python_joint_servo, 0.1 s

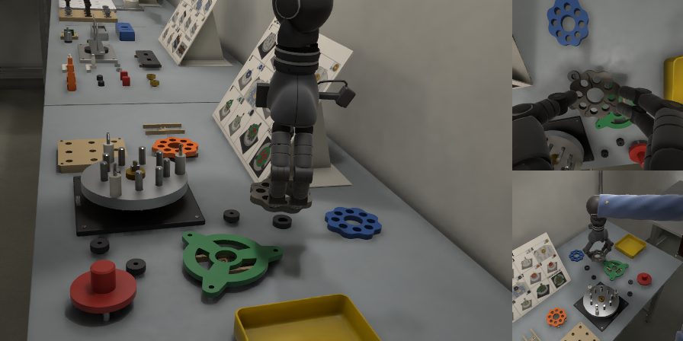R joints -10 130 -1 97 -68 37 -128, 617 -712 104, 2 2 -100, -55 -83 -3, 66, tips 0 -45 171, 15 44 171, -15 43 170. Torso joints 410. Base. Camera 140 -1259 450, 56 72 -41, 81 -58 8
arm.servo_j([-0.181, 2.265, -0.016, 1.698, -1.190, 0.646, -2.230])
arm.gripper.move(0.066)
arm.move_thumb(0.000, -0.045, 0.171)
arm.move_index(0.015, 0.044, 0.171)
arm.move_middle(-0.015, 0.043, 0.170)
torso.move(0.410)
base.move(0.000, 0.000, 0.000)

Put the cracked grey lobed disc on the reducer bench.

arm.servo_j([-0.262, 2.249, -0.007, 1.588, -1.171, 0.639, -2.239])
arm.gripper.move(0.051)
arm.move_thumb(0.000, -0.029, 0.167)
arm.move_index(0.015, 0.031, 0.169)
arm.move_middle(-0.015, 0.030, 0.167)
